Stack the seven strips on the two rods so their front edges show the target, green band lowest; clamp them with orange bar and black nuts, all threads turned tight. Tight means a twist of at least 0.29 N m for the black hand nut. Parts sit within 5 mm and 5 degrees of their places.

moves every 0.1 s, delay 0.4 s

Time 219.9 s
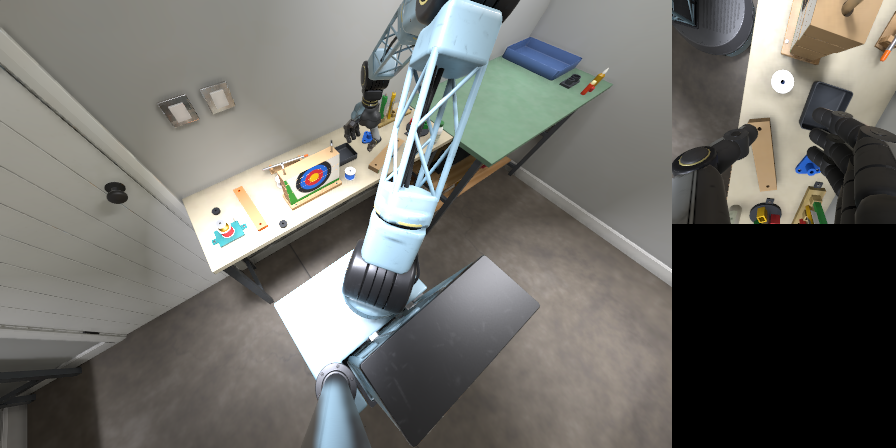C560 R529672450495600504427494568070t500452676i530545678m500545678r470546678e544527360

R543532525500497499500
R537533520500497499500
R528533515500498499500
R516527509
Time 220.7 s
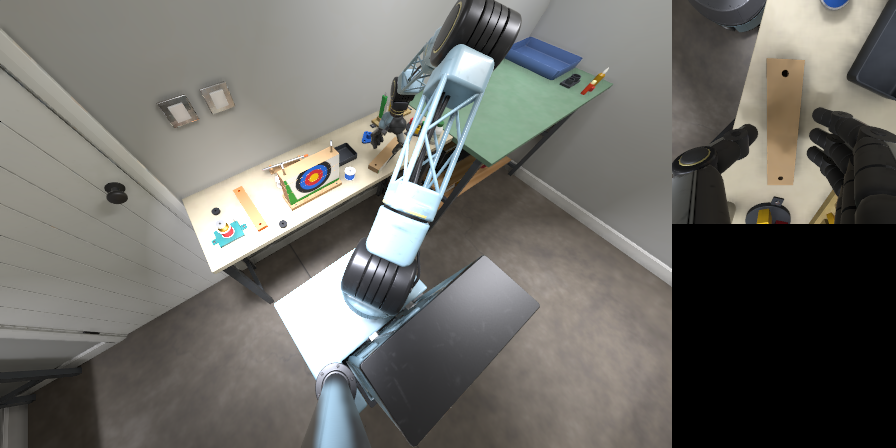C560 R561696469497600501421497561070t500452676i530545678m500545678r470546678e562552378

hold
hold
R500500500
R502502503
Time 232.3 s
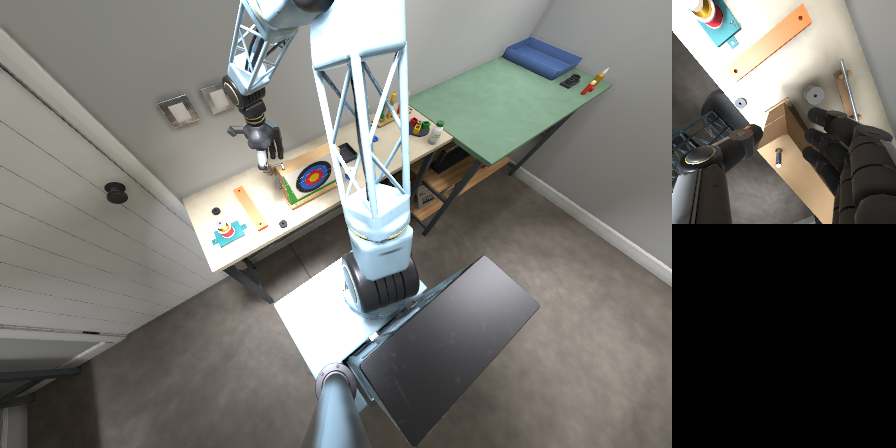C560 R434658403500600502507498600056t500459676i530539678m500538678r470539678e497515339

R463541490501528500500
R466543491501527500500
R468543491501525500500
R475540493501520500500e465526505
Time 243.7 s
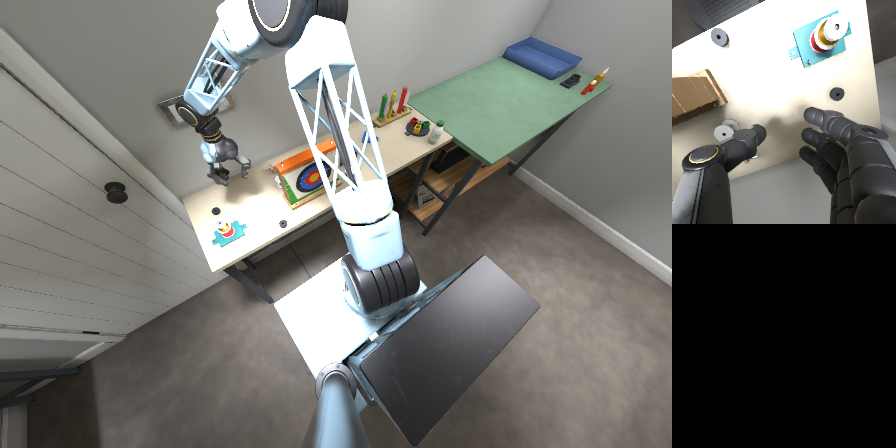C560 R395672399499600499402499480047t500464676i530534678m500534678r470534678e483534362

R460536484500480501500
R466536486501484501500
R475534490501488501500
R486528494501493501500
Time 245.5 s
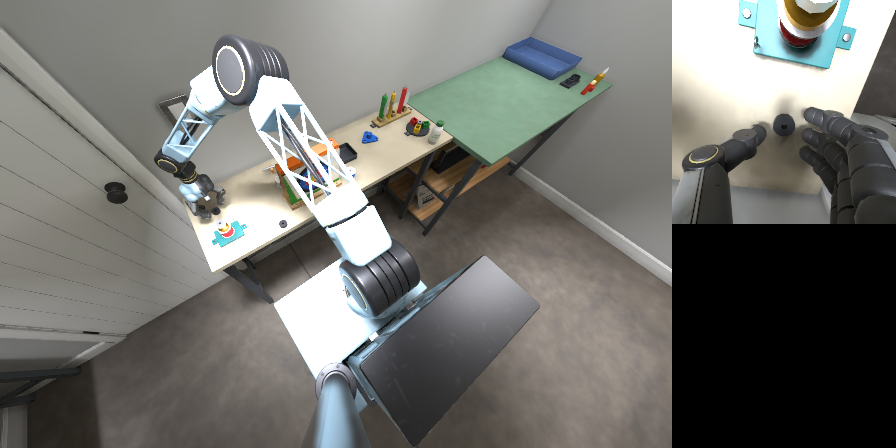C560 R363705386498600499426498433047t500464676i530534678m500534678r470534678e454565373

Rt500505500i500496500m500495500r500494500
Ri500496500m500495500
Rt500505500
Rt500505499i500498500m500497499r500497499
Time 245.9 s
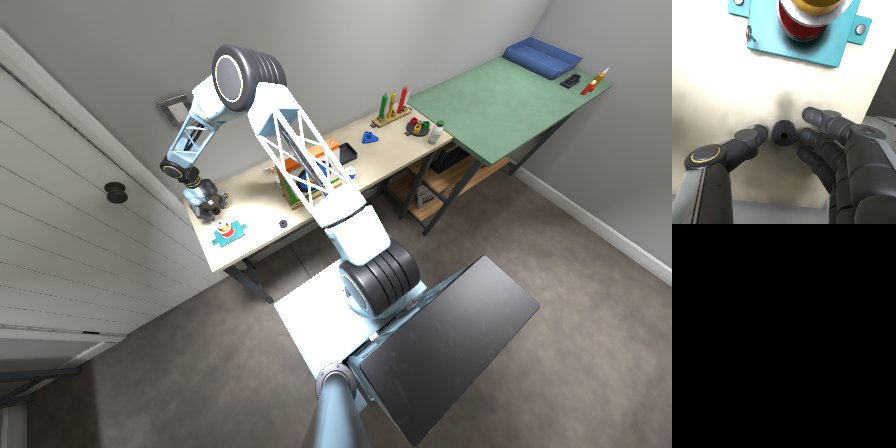C560 R363711386498600498426498433040t500467676i530530678m500531678r470530678e452569373

Rt500515495i500495498m500493497r500493497
Rt500522492i500491497m500488496r500489496
Rt500518493i500493497r500492497
Rt500514496i500495499m500484496r500495499
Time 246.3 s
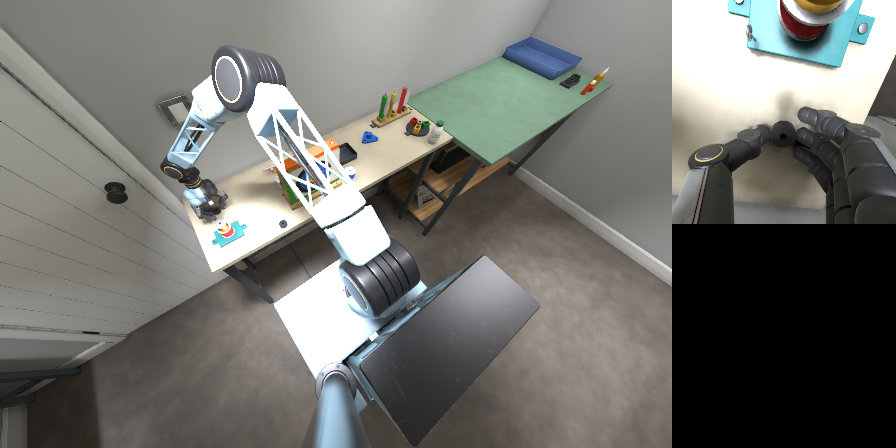C560 R363711386499600499426498433033t500470676i530526678m500526678r470525678e451569373

R501498501500499501500t500508498i500499501m500486497r500499501
R503493501500498500500t500505499i500501501m500487497r500501501
R511484502500494500500t500503499i500503501m500488497r500503501
R520475503500489500500t500501500i500504501m500489497r500504501
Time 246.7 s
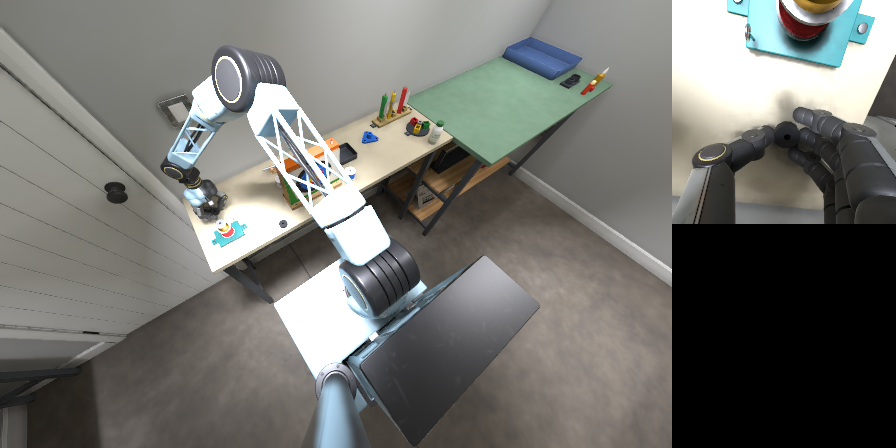C560 R363712386498600499426498433029t500477674i530518675m500530679r470516675e452569373

R530467506500484500500t500499501i500504502m500490498r500504502e535475508
R536461507500480500500t500499500i500504501m500492498r500504501e542472508
R540460508500477499500e546471506
R542460507500476499500t500501500e546472504
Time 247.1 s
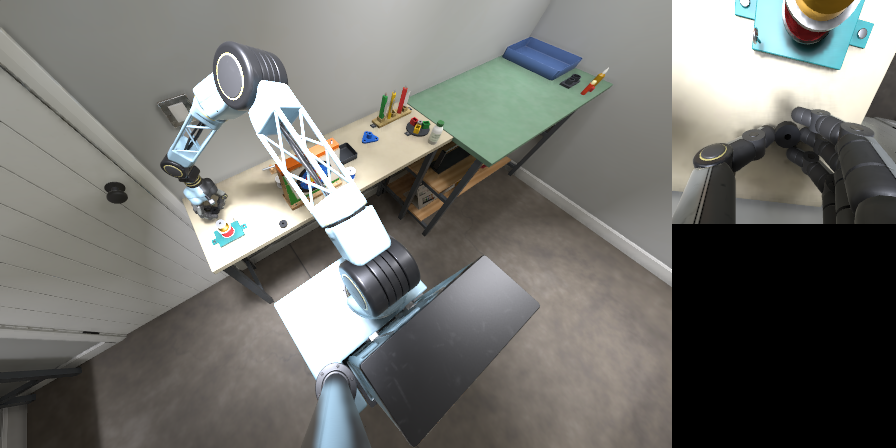C560 R364709386498600499429498430030t500477674i530518676m500530679r470516676e454567373

R542460507500476499500m500493498
R542460508500476499500t500505499i500499500m500492498r500499500
R542460508499476499500t500508498i500498500m500492498r500498500
R542460507499476499500
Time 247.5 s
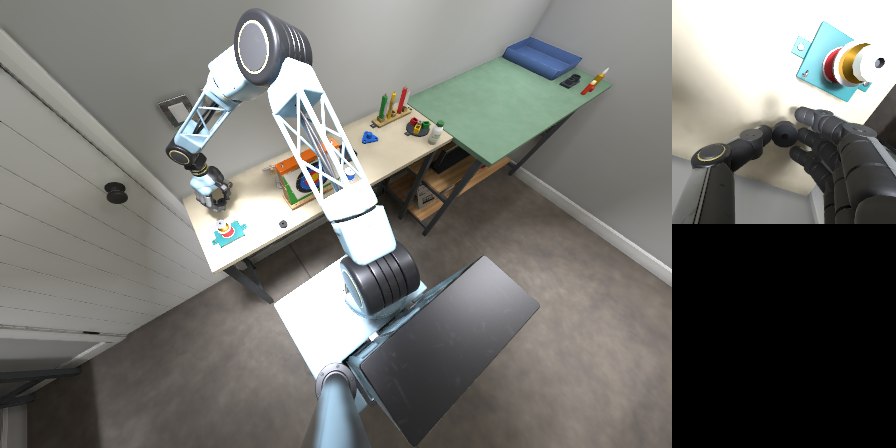C560 R378695389498600499449498414031t500473676i530523677m500527678r470520677e469555376

R543461508499475499500
R544461508499475499500t500506498m500493498
R543461508499475499500t500504499i500501500m500494499r500501500
R543461508499476499500t500502500e549484490
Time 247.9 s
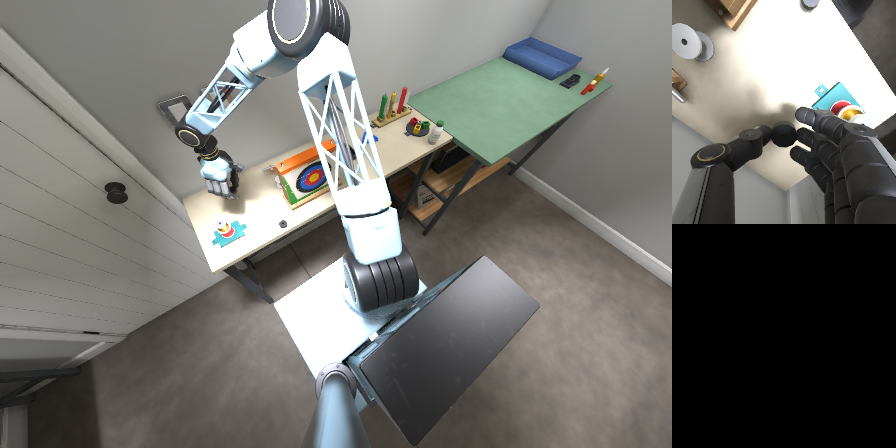C560 R394679392499600499480499402031t500472676i530523677m500526678r470520677e488544376

R543462508499475499500t500501500i500502501m500494499r500502501e549486489
R544463508499475500500m500494499e548488487
R542465508499476500500i500502501m500495499e545489486
R539469507499478499500t500501499m500496499r500501500e540492488
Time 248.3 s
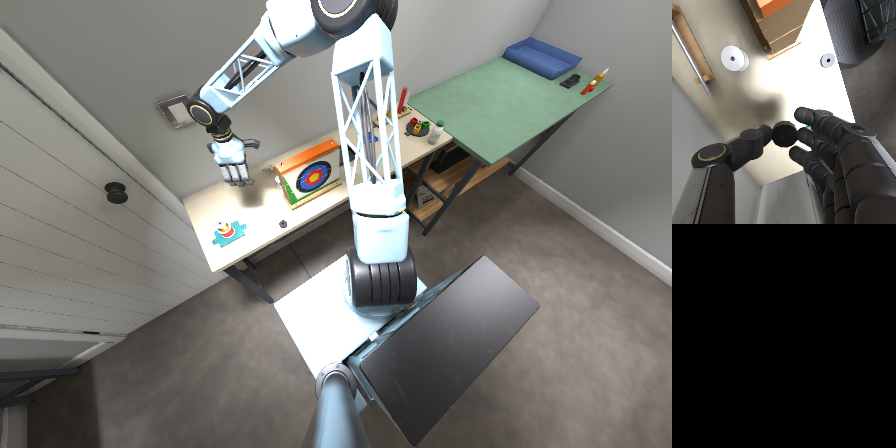C560 R411664395500600499515499401031t500473676i530522677m500527679r470519677e508536372

R535477507499480499500i500501500e534496491
R531486507499482499500e530500494
R529496506500484499500e526503498
R526506505500486499500t500505499i500499500m500494499r500499500e522506502
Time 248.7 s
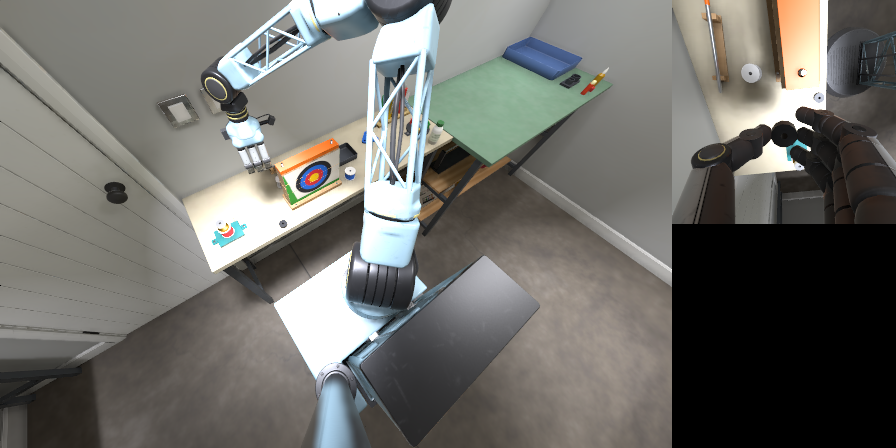C560 R428649398501600498547498412031t500472676i530524678m500527679r470521678e527530367

R519512504499489500500t500507498i500498499m500493498r500498499e516507505
R510514502499494500500e508507506
R504510501m500494498
Rt500505499
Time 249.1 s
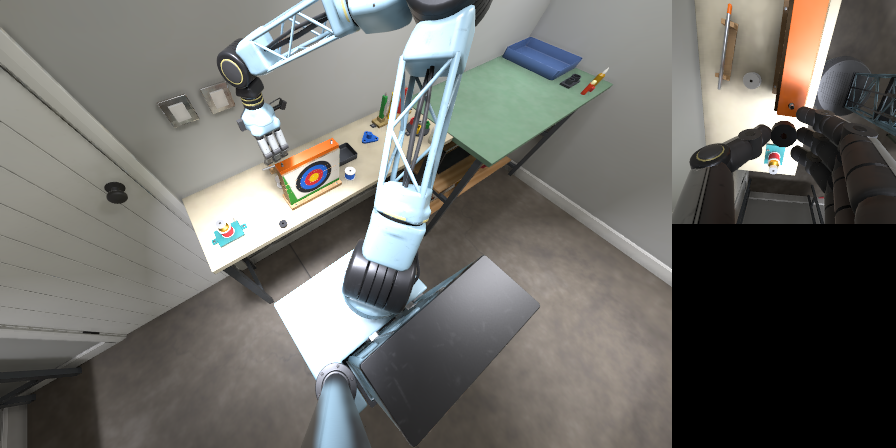C560 R441642400502600498568498427032t500471676i530524678m500526679r470521678e540529364

Rm500493498
hold
hold
R499503500
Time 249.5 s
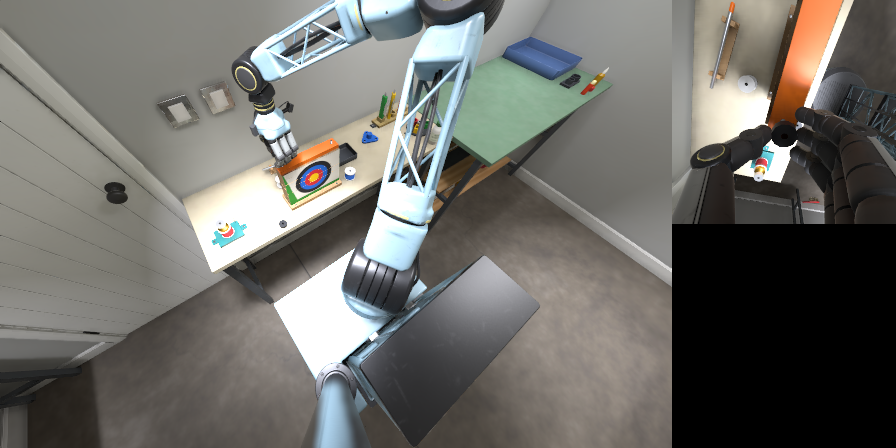C560 R447647401502600498575497434031t500472676i530523677m500527679r470520677e544531365

R499506499t500504499m500494498
R500508499t500503499
R500508500
R501508500i500501500r500501500
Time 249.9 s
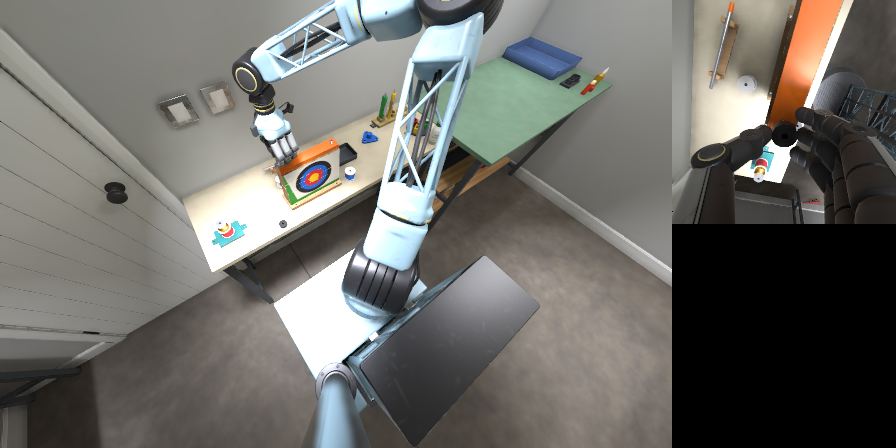C560 R447647401502600498575497434031t500473676i530523677m500527679r470520677e544531365

R500507500t500504499m500493498
Rt500505499i500499500r500500501
Rm500493498r500499500
Rt500506498m500492498
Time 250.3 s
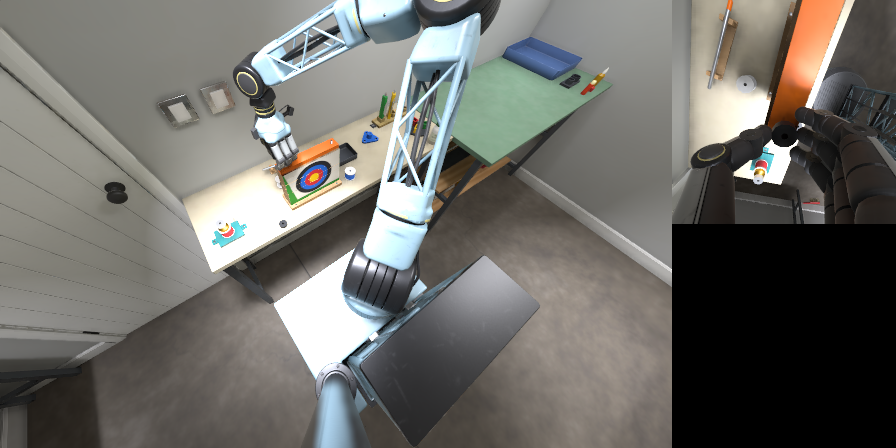C560 R447650401502600498575497434031t500472676i530523677m500527679r470520677e543532367

hold
Rt500505498m500494498
Rt500504499i500501500
hold
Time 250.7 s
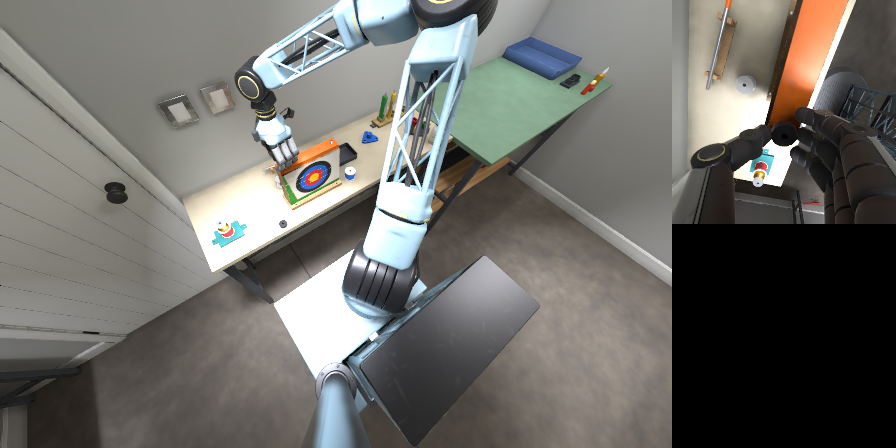C560 R447652401502600498575497434031t500472676i530522677m500526678r470520677e543533367

R500501500m500493498
R500503500500503500500t500505499
R501502500500513500500t500506498i500499500m500493498
R500501499501525500500
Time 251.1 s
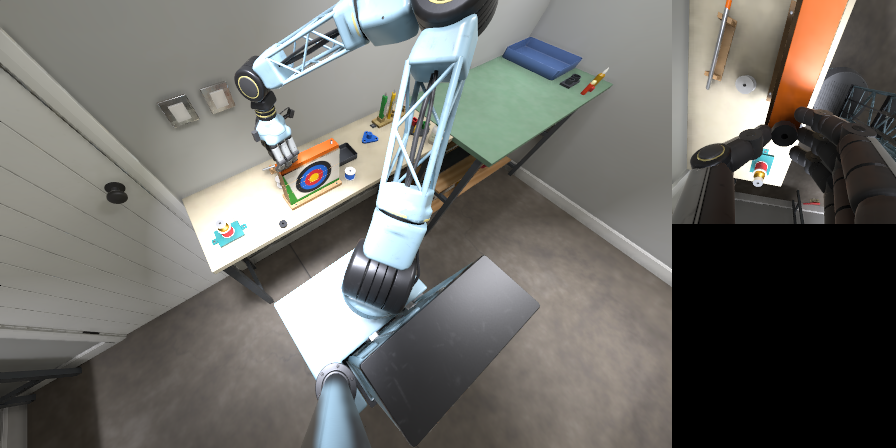C560 R447652401502600498575497434031t500472676i530522677m500527678r470519677e543533367

R500500499501539500500
R500500499501549501500
R501500499502553501500t500507499m500493499r500499500
R500500499502553500500
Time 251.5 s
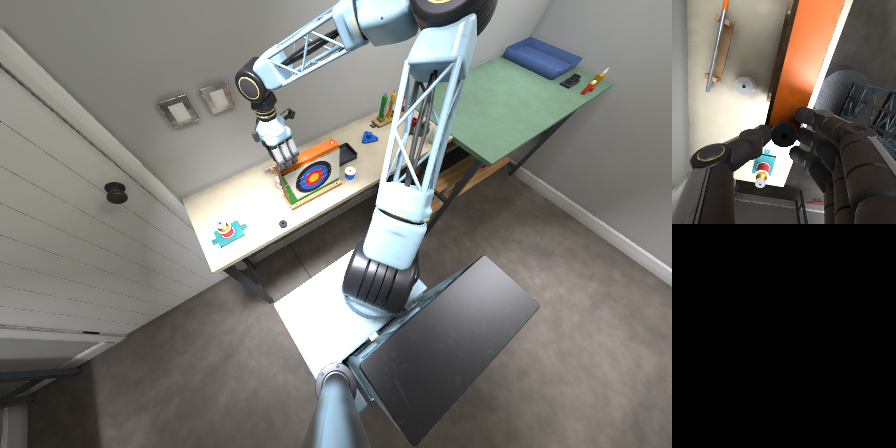C560 R447652401502600498570497429031t500472676i530523677m500526678r470519677e542532367

R500500499501552500500t500507498e478483478
R500500500500552500500t500507498m500494499
R501500500500552500500t500506498i500501500m500495499r500501500
R500500500500553500500t500504499m500495499r500502501
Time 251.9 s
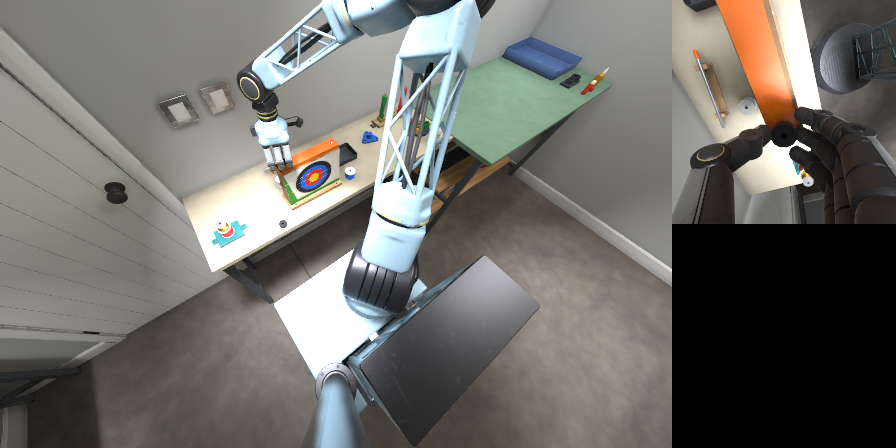C560 R447652401500600499516499401030t500472676i530522677m500526678r470519677e535524358

R500500500500553500500i500502501
R501500500500552500500t500503500m500496499
R500500500500550499500t500503499e484494488
R500500499500550499500
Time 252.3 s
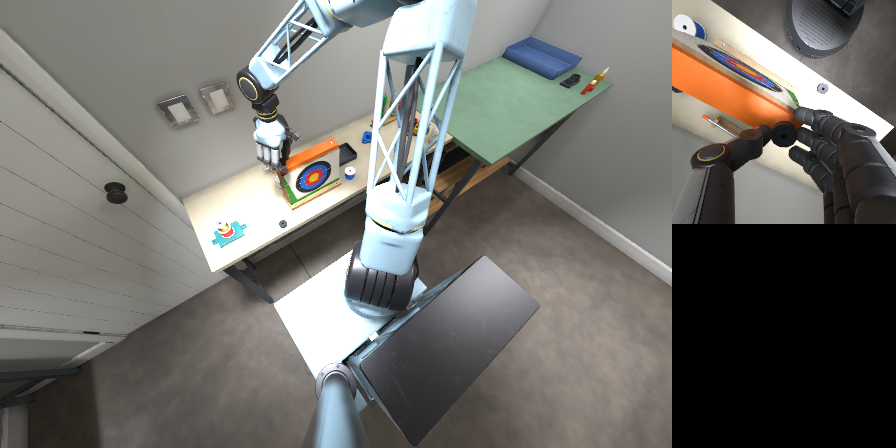C560 R447652401500600500447500415030t500472676i530522677m500526679r470519677e526518349

R501500500500550500500r500501500
R501500500500550500500t500502499i500501500
R500500499500550500500
R500500500500550500500
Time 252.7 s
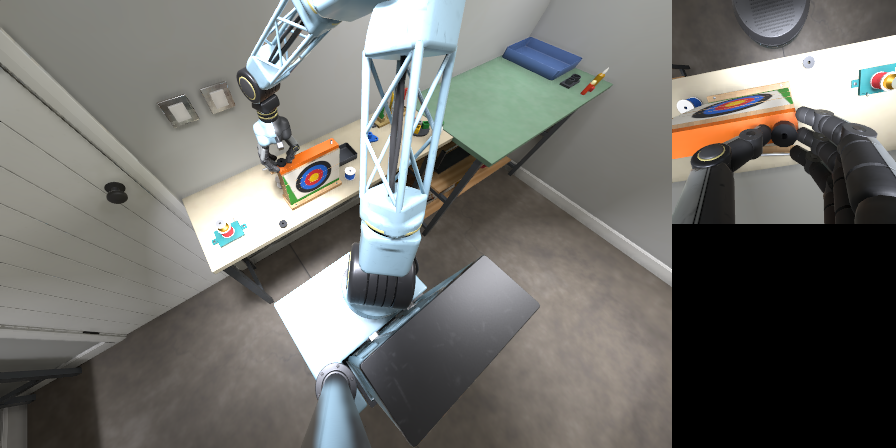C560 R447652401500600500404500472031t500472676i530524678m500526679r470520678e519514343

R501500499500550500500t500504499i500499500m500494499r500499500
R500500499500549500500t500506498i500498499e490498494
R500500500500548500500m500493498r500498499
R501500500500548500500
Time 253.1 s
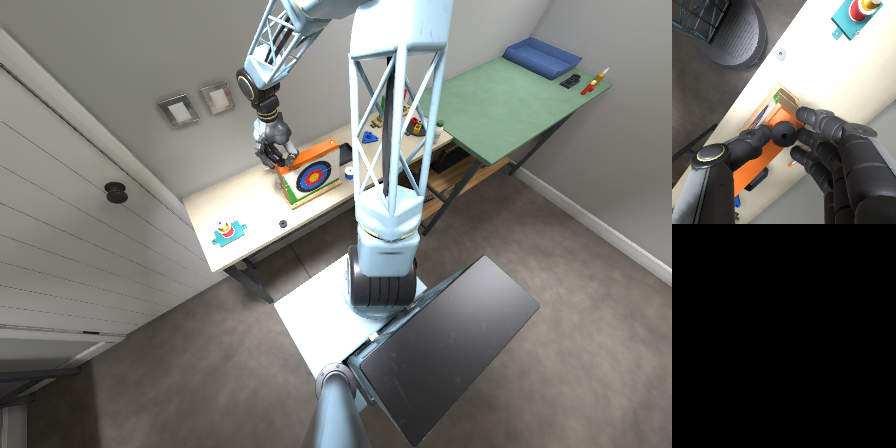C560 R447652401500600500408500540032t500471676i530524678m500526678r470521678e513512338

R500500499500548500500t500504499
R500500500500548500500t500505499
R500500500499548500500m500492498
R500500500499548500500
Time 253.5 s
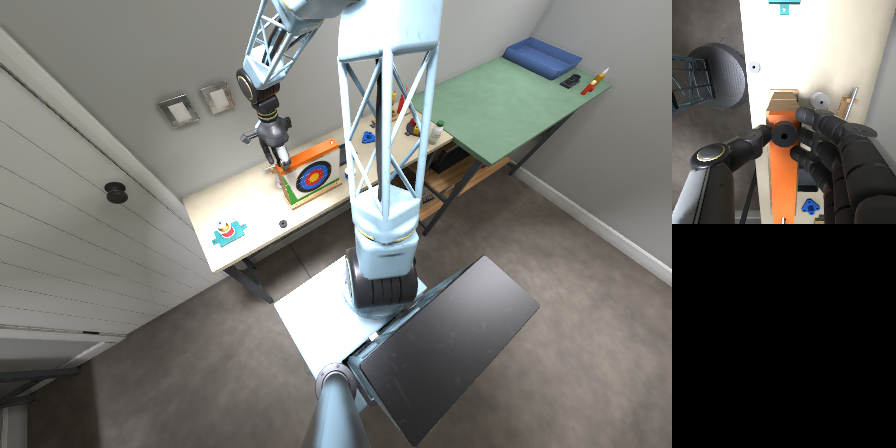C560 R447652401500600500454500589031t500472676i530523677m500526679r470520678e509511335

R500500499500548500500
R500499499500548500500m500494499
R500499499500548500500e494499495
R500500500500548500500t500504499
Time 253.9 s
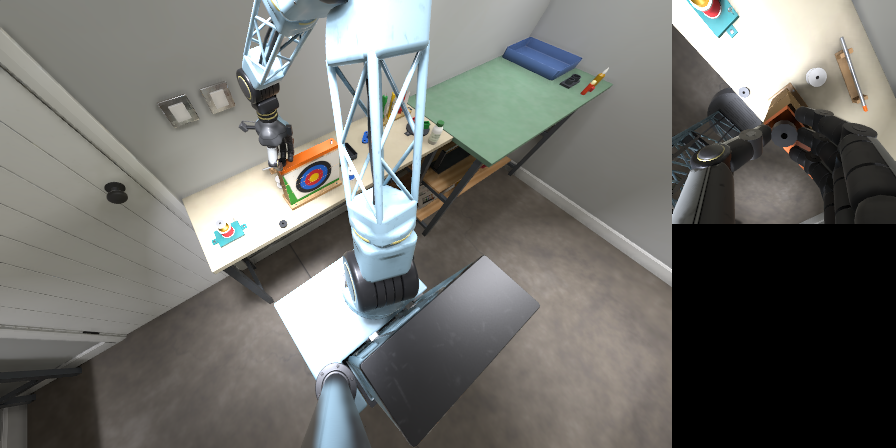C560 R447652401500600500519500598031t500472676i530523677m500526678r470519677e504510332

R501500500500548500500t500503499r500501500
R500500500500548500500i500501500
R500500500500548500500t500503500m500495499r500501501
R500500500500548500500t500503499
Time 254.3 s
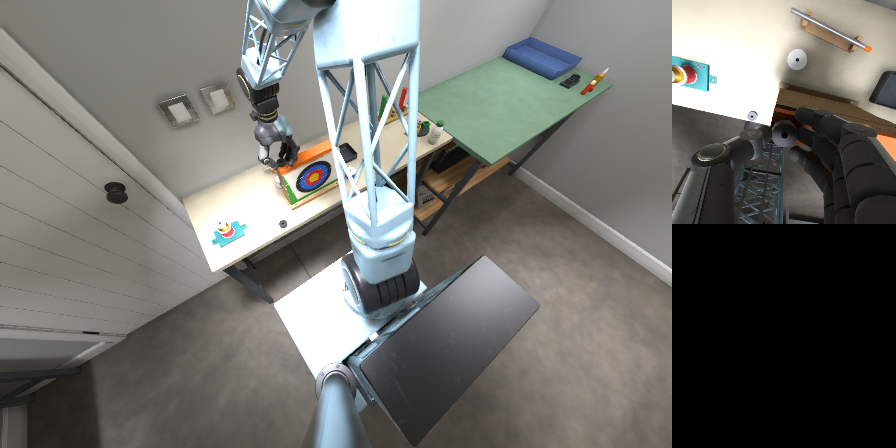C560 R447652401500600500576500565031t500473676i530523677m500527679r470519677e501510330

R500500499500546500500t500502499m500497499
R500500500500540500500t500501500i500499500m500499500r500499500
R500500500500528500500t500499500i500499500m500501500r500500499
R500500500500512500500i500501500r500501499
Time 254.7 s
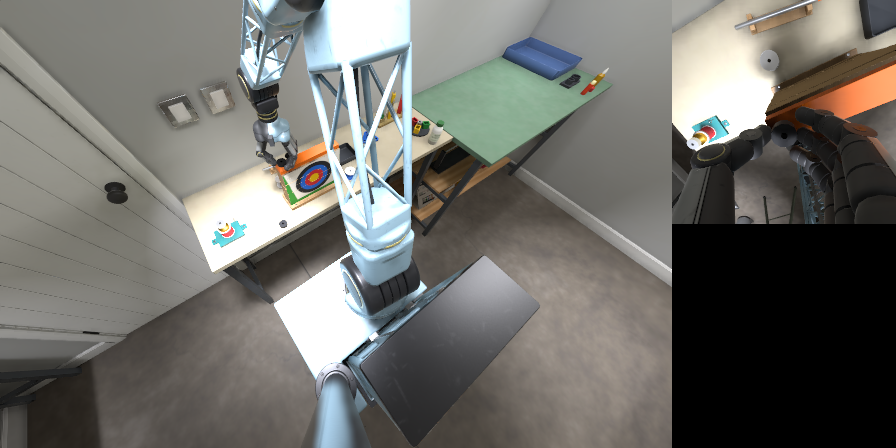C560 R447653401500600500600500504031t500472676i530523677m500526679r470520677e497510328

R500500500500495500500t500499500m500501500
R501500500500481500500t500499500i500503500m500501500r500502500e507500504
R500500500500470500500t500495500i500505500m500505500r500505500
R500500500500461500500t500494500i500507501m500506500r500510501
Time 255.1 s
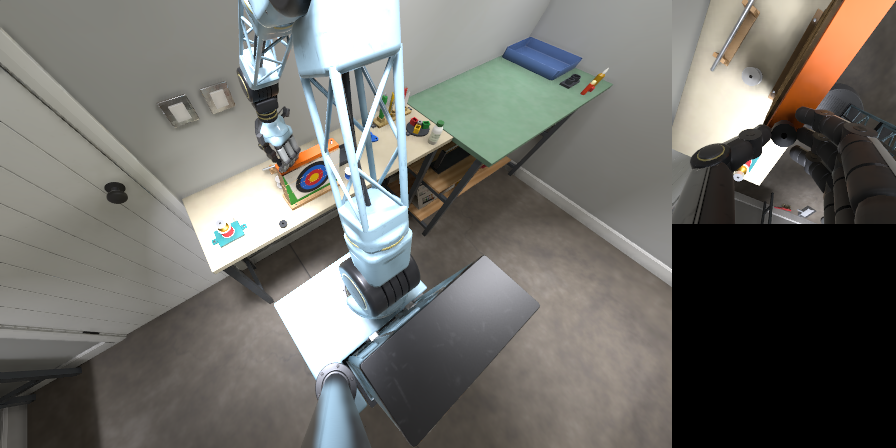C560 R447652401500600500587500451033t500471676i530523677m500527679r470520678e494510326

R500500500500455500500i500507501r500510501
R500500500500453500500t500498499m500502499
R501499500500453500500m500500499
R501499500500453500500r500502500
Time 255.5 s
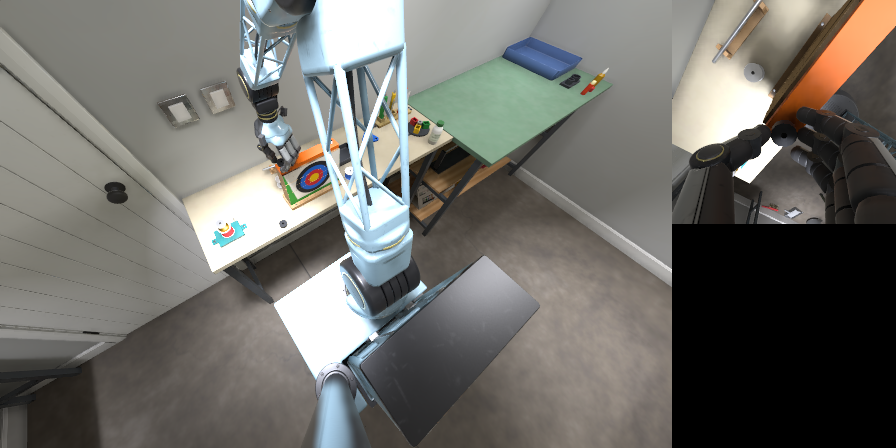C560 R447652401500600500595500469036t500469676i530525677m500529679r470522677e496510327

R500500499500453500500
R500500499500452500500
R500500500500453500500e511501508
R500500500500453500500
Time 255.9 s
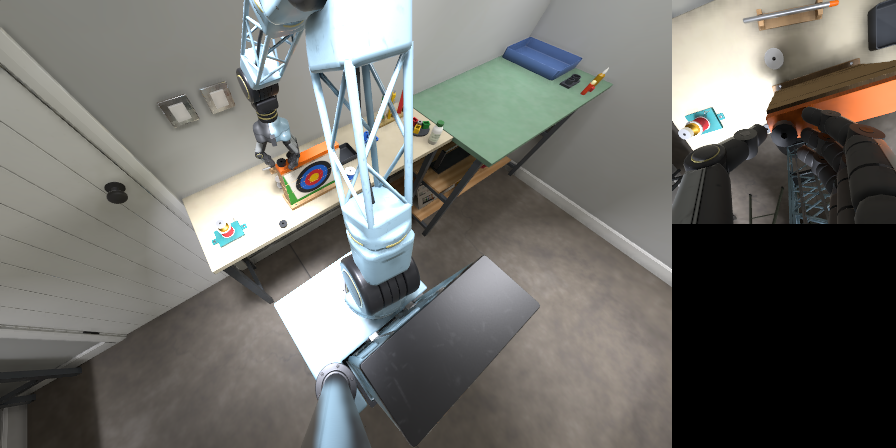C560 R447652401501600500595499532044t500465676i530532678m500533678r470531678e499510329

R500500500500453500500
R500500500500452500500
R500500500500452500500
R501500500500451500500
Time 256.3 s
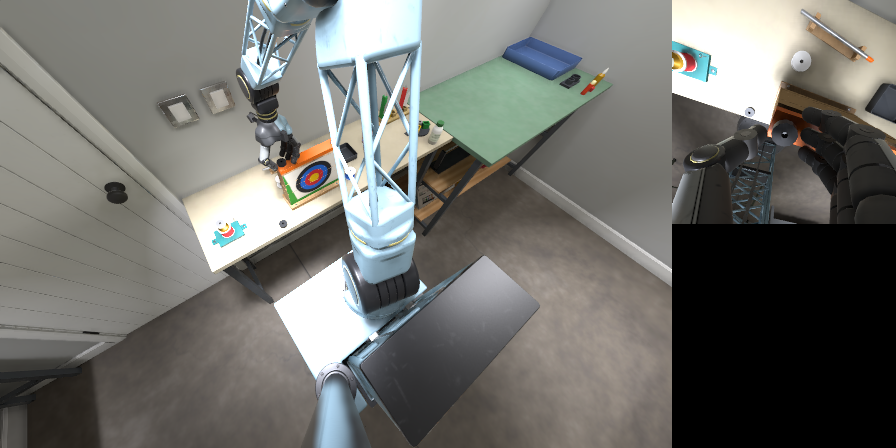C560 R447652401501600500555499583044t500465676i530532678m500533678r470532678e502510331

R501500500500451500500
R501500500500451500500
R500500500500451500500e513504511
R500500500500451500500
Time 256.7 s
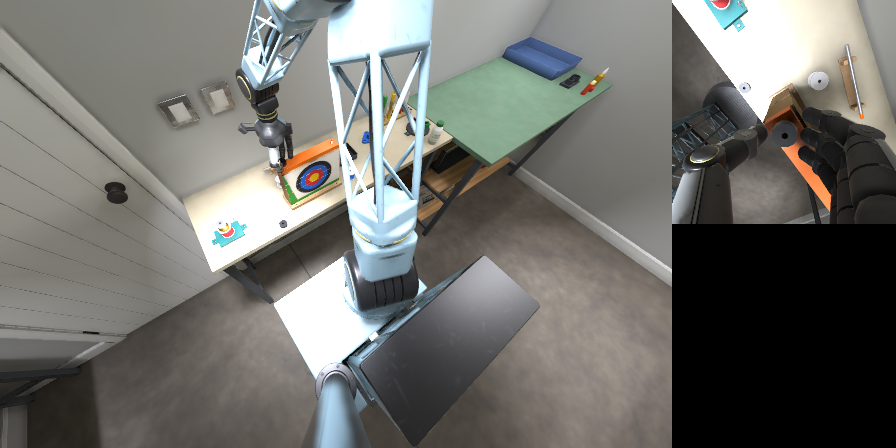C560 R447652401501600501492499600044t500465676i530532678m500533678r470532678e506510333

R501500501500451500500
R501500500500451500500
R500500500500451500500
R500500500500451500500
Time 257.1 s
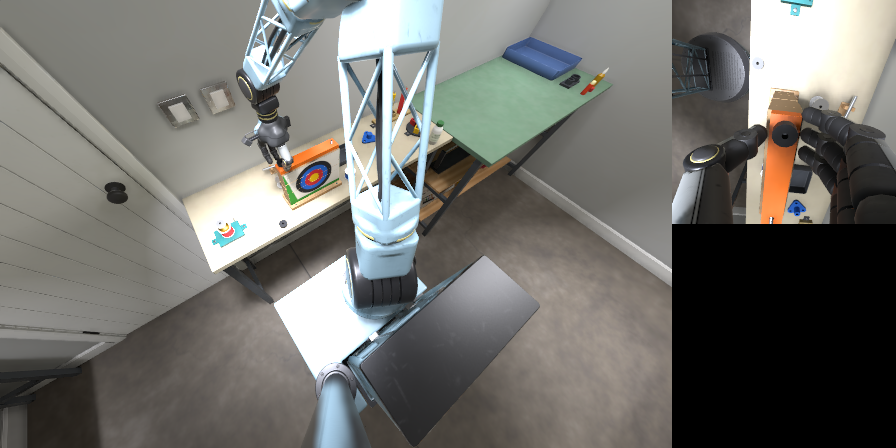C560 R447652401500600501431500572044t500465676i530532678m500533678r470532678e510511336

R500500500500450499500e516507514
R500500500500449500500
R500500501500449500500
R500500500500449500500
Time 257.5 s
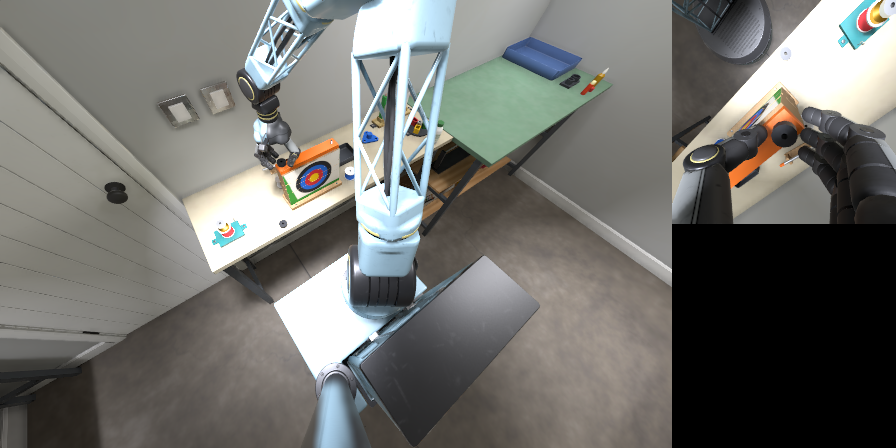C560 R447652401500600500401500512044t500465676i530532678m500533678r470532678e515512340

R499501500500448500500
R500501500500448500500
R501500500500447500500e523514521
R500500500500447500500
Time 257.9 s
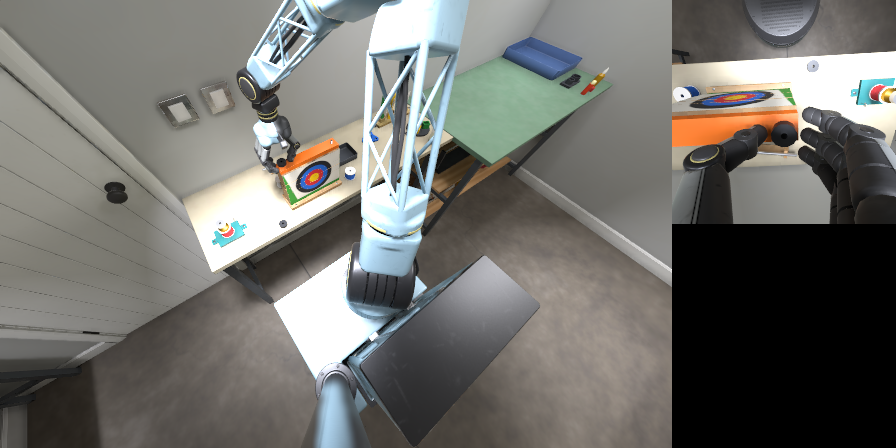C560 R447652401500600500417500445044t500465676i530532678m500533678r470532678e522515345

R499500500500447500500
R499501500500447500500
R500501499500450500500t500502500i500497500m500497500r500498500
R500501500500458500500t500504500i500495500m500495500r500495500
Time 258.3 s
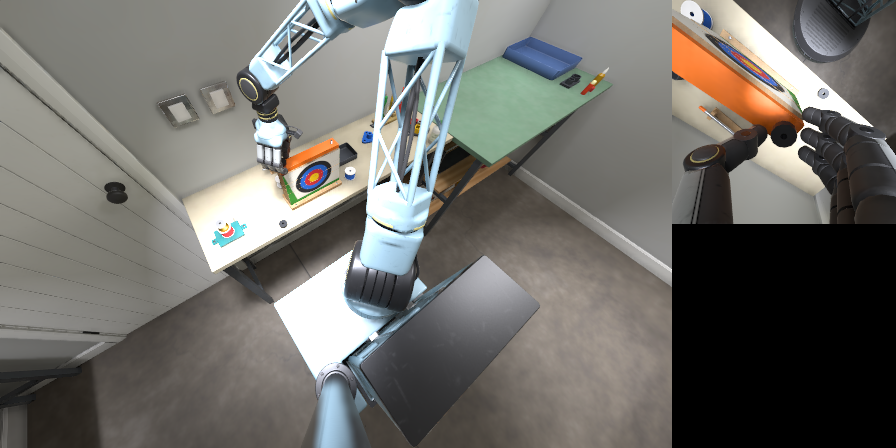C560 R447652401500600500475500403044t500465676i530532678m500533678r470532678e530519352

R500501500500470500500i500495500
R500500500500485500500t500504500i500495500m500495500r500496500
Rt500504500i500496500m500495500r500496500
R500500500500500500500t500504500r500496500
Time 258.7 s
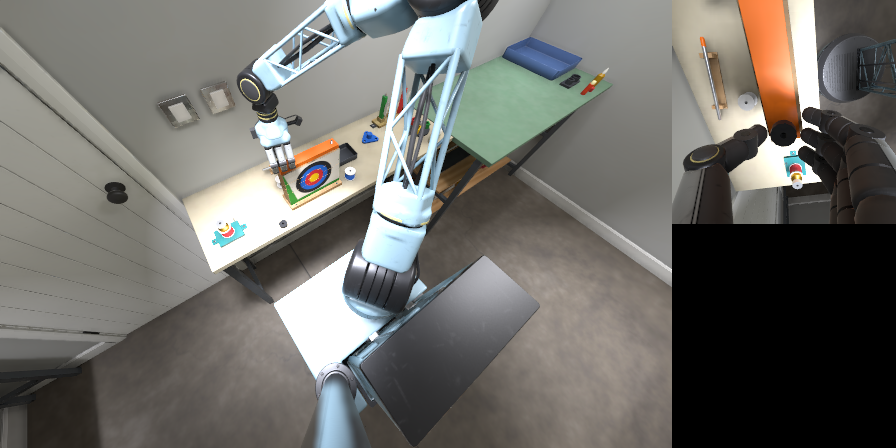C560 R447653401500600500546500411044t500465676i530532678m500533678r470532678e539527361

Rt500502500m500499500r500499500
R500500500500501500500t500513496i500494498m500494498r500495498
R500500499500509500500t500522492i500489496m500488496r500491497
R500500499500521500500t500521492
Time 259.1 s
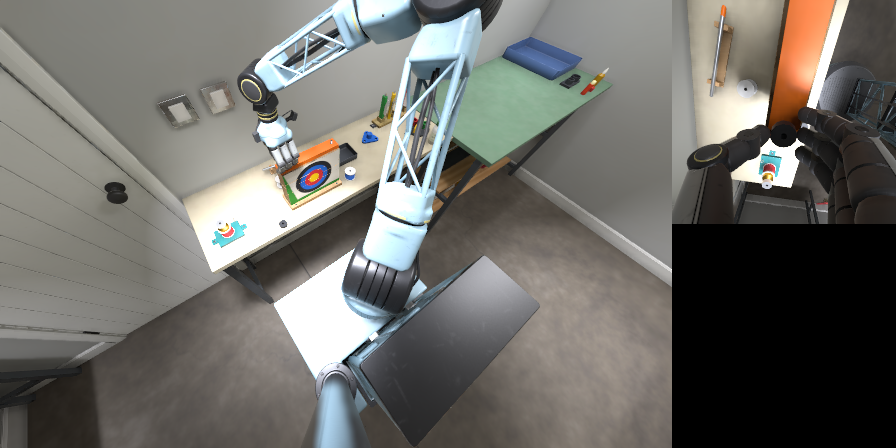C560 R447653401500600500568500427034t500469676i530526678m500527678r470527678e542530364

R500500499500535500500t500519493i500493498m500487496r500493498e486486485
R501499498500546500500t500515495i500498500r500498500
R501499498500553500500t500512496i500501501m500488497r500501501
R501499498500554500500t500510497i500503501m500490498r500503501
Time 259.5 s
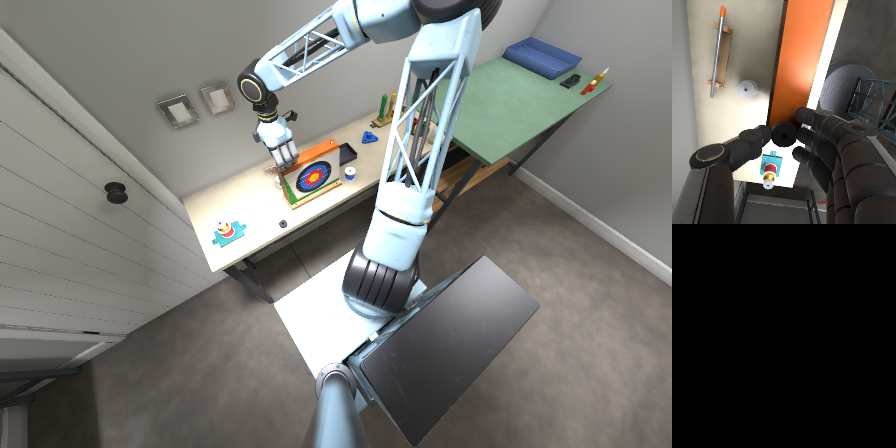C560 R447653401500600500565500424030t500473675i530520677m500526678r470522676e542530364

R501499498500554500500t500507498i500504501m500492498r500504501
R501500498500554500500t500506498i500504501
R500500498500555500500t500505498i500503501r500503501e479487482
R500500498500554500500
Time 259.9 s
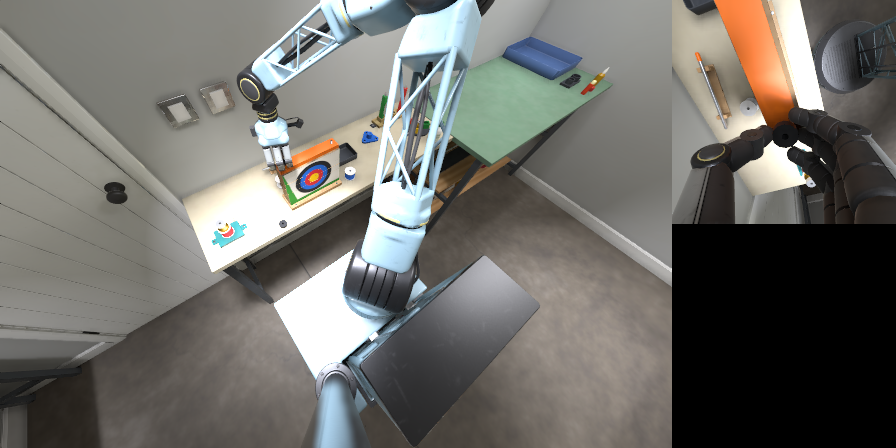C560 R447653402500600500514500401030t500474675i530514675m500527678r470517675e535523357

R500500499500553500500t500508498i500500501m500491498r500500501
R500500499500552500500t500510497i500499500r500499500
R500499499500552500500t500511497i500498500
R500500499500551500500r500498499
